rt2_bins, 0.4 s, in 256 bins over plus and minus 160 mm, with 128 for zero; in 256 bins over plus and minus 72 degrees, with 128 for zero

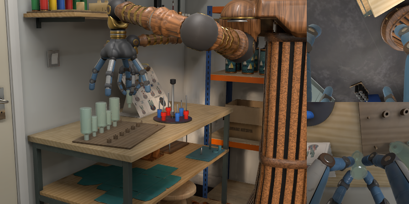R 717 -288 994, 6 4 -100, 84 54 7, 30, tips 0 -23 179, 25 0 178, 0 27 179, -24 0 179. L 503 446 1136, 0 0 -100, 0 -100 0, 195, tips 0 110 179, 110 0 179, 0 -110 179, -110 0 179. Base. Camera -25 1847 1357, 27 -95 -18, -96 -27 0

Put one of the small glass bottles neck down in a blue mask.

0 84 71 155 129 127 121 235 128 128 128 128 128 128 128 128 128 128 128 128 128 128 128 128 128 128 0 128 128 128 128 128 128 128 128 128 128 128 128 128 128 128
